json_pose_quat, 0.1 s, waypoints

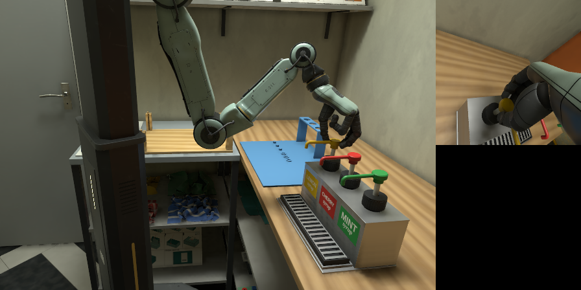R 447 -309 229, -3 -2 -100, 42 -91 1, 28, tips 20 31 149, 31 78 150, 8 79 150, -14 51 68. Base. Camera -309 -800 533, 53 77 -37, 83 -56 3
{"arm": {"position": [0.447, -0.309, 0.229], "rotation": [0.008, 0.977, 0.214, -0.017], "gripper": 0.028, "thumb": [0.020, 0.031, 0.149], "index": [0.031, 0.078, 0.150], "middle": [0.008, 0.079, 0.150], "ring": [-0.014, 0.051, 0.068]}, "base": [0.000, 0.000, 0.000]}

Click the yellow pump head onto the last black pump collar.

{"arm": {"position": [0.425, -0.306, 0.289], "rotation": [0.060, 0.986, 0.153, -0.005], "gripper": 0.043, "thumb": [0.020, 0.023, 0.148], "index": [0.031, 0.089, 0.150], "middle": [0.008, 0.089, 0.150], "ring": [-0.014, 0.049, 0.074]}}
